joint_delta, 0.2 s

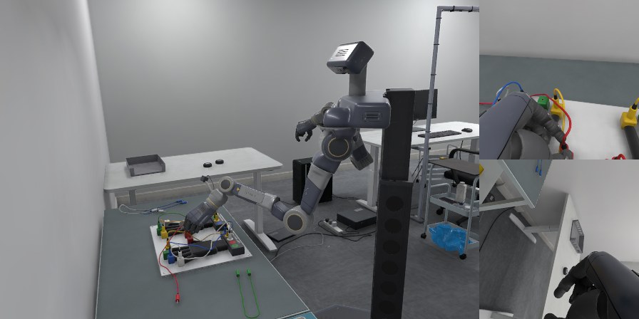R joints 103 48 -47 136 55 -98 -36, 321 -446 1073, 20 -61 -77, 95 31 0, 11, tips 15 28 124, 15 65 125, 6 44 74, -10 40 66, -21 39 60. L joints 14 28 -22 77 -23 -69 92, 635 270 842, 49 -17 -86, -33 -94 0, 2, tips 15 -34 124, 16 -59 125, 6 -43 75, -10 -40 66, -21 -39 59. Torso joints 579. Base. Camera -33 1383 1451, 36 -90 -25, -93 -36 -4

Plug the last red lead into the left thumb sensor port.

R500500500500500500500501t500500500i500500500m500500500r500500500l500500500 L500500500500500500500498t500497500i501505500m500500500r500500499l500500500 B500500500
